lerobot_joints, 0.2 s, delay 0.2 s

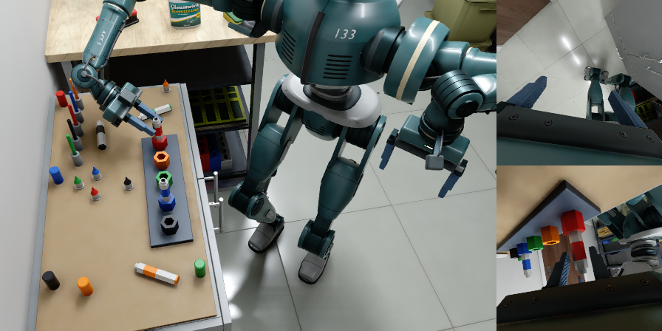R joints 88 76 -114 88 -28 79 66, 362 -313 97, -23 83 -51, -96 -26 1, 35. L joints -2 110 23 130 -61 92 -135, 298 320 276, 0 0 -100, 0 -100 0, 110. Torso joints 375. Base. Camera 938 322 939, -55 -33 -77, -55 83 4
{"right_j1.pos": 87.6, "right_j2.pos": 75.6, "right_j3.pos": -114.4, "right_j4.pos": 88.2, "right_j5.pos": -28.5, "right_j6.pos": 79.1, "right_j7.pos": 65.8, "right_grip.pos": 32, "left_j1.pos": -2.1, "left_j2.pos": 110.1, "left_j3.pos": 23.1, "left_j4.pos": 129.5, "left_j5.pos": -61.4, "left_j6.pos": 92.2, "left_j7.pos": -135.4, "left_grip.pos": 100, "t1.pos": 374.9, "forward.pos": 0.0, "left.pos": 0.0, "turn_left.pos": 0.0}

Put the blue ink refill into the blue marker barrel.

{"right_j1.pos": 91.5, "right_j2.pos": 77.1, "right_j3.pos": -111.8, "right_j4.pos": 82.8, "right_j5.pos": -32.3, "right_j6.pos": 87.0, "right_j7.pos": 68.1, "right_grip.pos": 32, "left_j1.pos": -2.1, "left_j2.pos": 110.1, "left_j3.pos": 23.0, "left_j4.pos": 129.5, "left_j5.pos": -61.4, "left_j6.pos": 92.2, "left_j7.pos": -135.4, "left_grip.pos": 100, "t1.pos": 375.2, "forward.pos": 0.0, "left.pos": 0.1, "turn_left.pos": 0.0}
